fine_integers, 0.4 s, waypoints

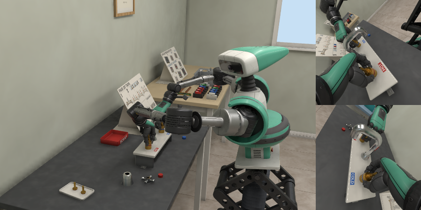R 489 -104 105, 0 -1 -100, 46 89 -1, 21, tips 15 28 124, 24 64 126, 5 64 125, -10 43 56, -22 42 51. L 489 108 105, 0 1 -100, 11 99 1, 20, tips 17 -30 123, 24 -65 124, 5 -65 125, -10 -43 56, -22 -42 51. Base. Camera -2 1510 812, 29 -90 -33, -95 -31 2
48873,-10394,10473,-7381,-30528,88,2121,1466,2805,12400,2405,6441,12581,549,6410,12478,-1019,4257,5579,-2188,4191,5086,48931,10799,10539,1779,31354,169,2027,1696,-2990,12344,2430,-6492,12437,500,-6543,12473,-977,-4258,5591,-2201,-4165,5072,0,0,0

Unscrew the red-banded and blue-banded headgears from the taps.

48849,-10340,10471,2961,-31246,8,602,1622,4559,11886,2210,5356,12277,563,5465,12101,-1032,4282,5551,-2146,4190,5083,48846,10831,10611,-8542,30243,64,581,1976,-5898,11145,2145,-4947,11903,524,-5090,11846,-989,-4238,5609,-2169,-4167,5068,-4,-3,0
